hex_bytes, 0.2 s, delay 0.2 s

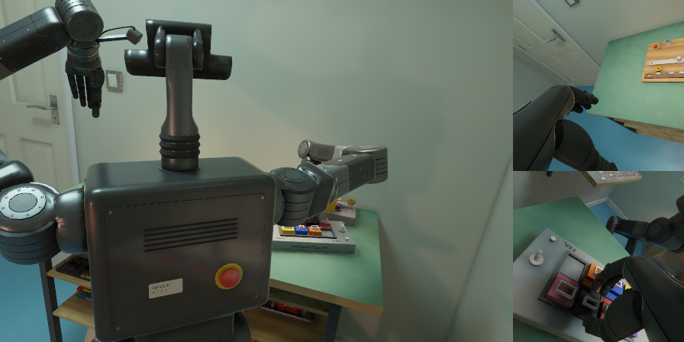R 231 520 1041, 0 100 -1, -2 -1 -100, 35, tips 15 22 124, 24 72 125, 6 73 125, -10 42 58, -22 41 53. L -371 171 823, 0 100 0, 40 0 -92, 96, tips 15 12 123, 21 -106 124, 4 -106 125, -13 -107 122, -28 -104 102. Base. Camera 598, 3 34 94, 100 -9 0

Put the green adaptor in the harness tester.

5DC7AA798811803C17A078008008008008008008008008008018098108008008008027FB802800800800000800800800800800800800800800800800800800800800800800800
